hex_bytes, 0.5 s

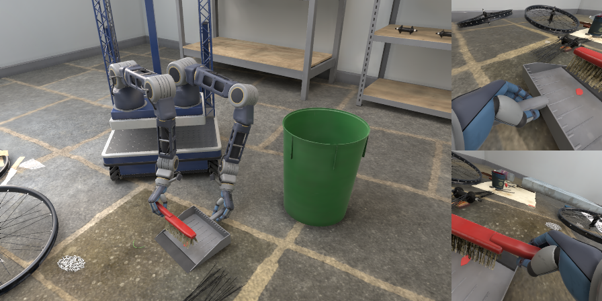R -282 926 1096, 31 87 -39, -78 0 -63, 0, tips 13 34 103, 18 44 104, 4 39 102, -10 37 100. L -63 970 1126, -64 70 -32, -63 -24 74, 11, tips 13 -28 104, 17 -56 105, 3 -46 106, -10 -47 102. Camera 1026, -1 50 87, 100 2 0

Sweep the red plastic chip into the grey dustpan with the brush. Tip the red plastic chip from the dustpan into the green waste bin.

83981F78E7FF800801FFF8008008008008008008008008008008008008038018037FF800801FFF800800800800800800800800800800800800
